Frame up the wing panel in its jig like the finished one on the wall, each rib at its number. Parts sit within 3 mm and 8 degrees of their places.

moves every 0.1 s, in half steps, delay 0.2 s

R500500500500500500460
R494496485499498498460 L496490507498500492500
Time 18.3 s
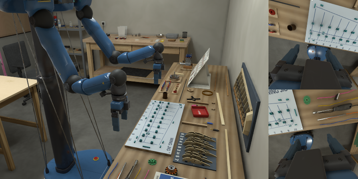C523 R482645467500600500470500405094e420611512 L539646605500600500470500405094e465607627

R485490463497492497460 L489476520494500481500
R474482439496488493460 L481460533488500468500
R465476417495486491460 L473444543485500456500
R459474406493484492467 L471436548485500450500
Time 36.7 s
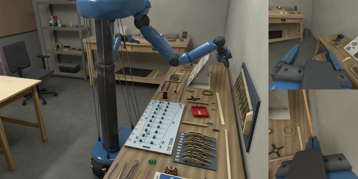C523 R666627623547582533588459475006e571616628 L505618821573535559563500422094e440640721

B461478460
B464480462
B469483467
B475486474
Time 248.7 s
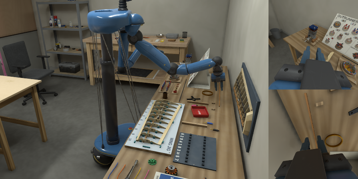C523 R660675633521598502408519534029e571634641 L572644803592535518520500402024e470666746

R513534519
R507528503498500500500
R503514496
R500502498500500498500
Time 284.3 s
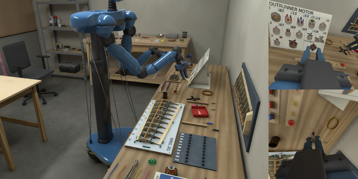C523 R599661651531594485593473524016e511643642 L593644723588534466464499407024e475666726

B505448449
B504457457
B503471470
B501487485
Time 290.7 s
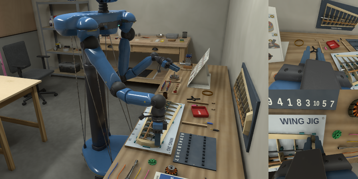C523 R528686483498599487487486402016e474636549 L586644659578535448445500416024e472666690

hold
hold
hold
hold
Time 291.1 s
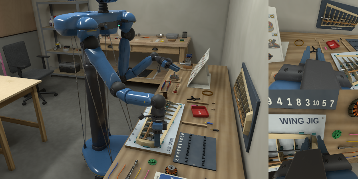C523 R528686483498599487487486402030e474636549 L586644659578535448445500416024e472666690

R499476503
R497452507499500498530
R483436514496504491500
R463430520493510483500
R445438525489514473500
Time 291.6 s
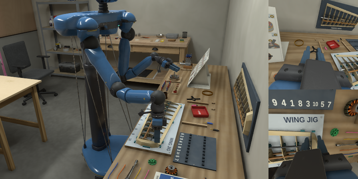C523 R527679484500599486486486402030e474636550 L586644659578535448445500416024e472666690

R431450529489518466500
R422452531490520463500
R420448532491520461500
R418446533492518460500
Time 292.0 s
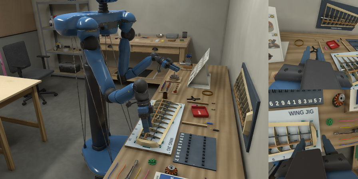C523 R514666490519595477471483406060e462649557 L586644659578535448445500416024e472666690

R418444533494518458500
R420446532496518457500
R422450531497516459500
R436460523497512466500
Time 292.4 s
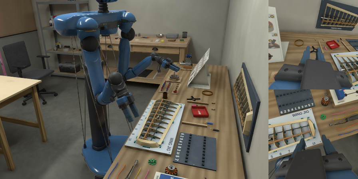C523 R496654497544584467454489412060e446659567 L586643659578535448445500416024e472666690

R456474517498510475500
R475486509500506486500
hold
hold
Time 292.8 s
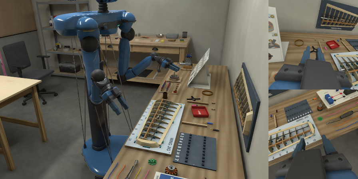C523 R483647502559571461445500417060e435664576 L586643659578534448445500416024e472666690

hold
hold
hold
hold
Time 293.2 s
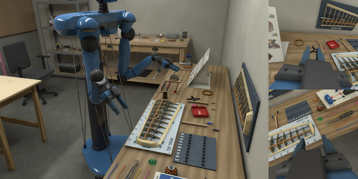C523 R483646502559571461445500417060e434664577 L586644659578535448445500416024e472666690

hold
hold
hold
hold
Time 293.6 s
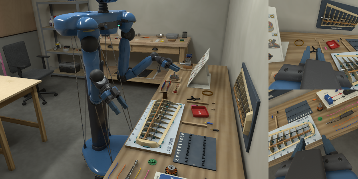C523 R483646502559571461445500417060e434664577 L586644659578535448445500416024e472666690

hold
hold
hold
hold
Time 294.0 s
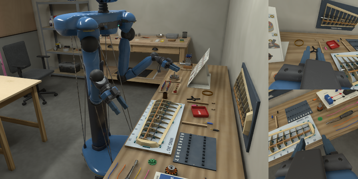C523 R483646502559571461445500417060e434664577 L586644659578535448445500416024e472666690

done
